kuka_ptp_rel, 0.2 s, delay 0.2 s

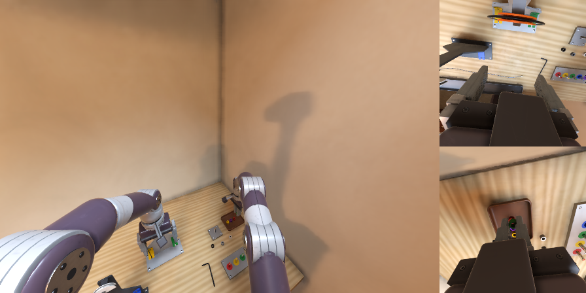R joints 25 59 7 67 0 48 60, 529 -406 65, -2 1 -100, -100 -9 1, 15. L joints -26 15 18 94 0 53 26, 414 14 249, 0 0 -100, 0 -100 0, 94. Torso joints 714. Base. Camera 26 -42 820, 80 -39 -45, -44 -90 0

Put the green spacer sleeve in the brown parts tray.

R: PTP_REL {A1 -0.03, A2 0.21, A3 -0.05, A4 -0.22, A5 0.00, A6 0.07, A7 0.03}
R: GRIP(10.2)
L: PTP_REL {A1 -0.01, A2 0.10, A3 -0.03, A4 -0.11, A5 0.00, A6 0.06, A7 0.01}
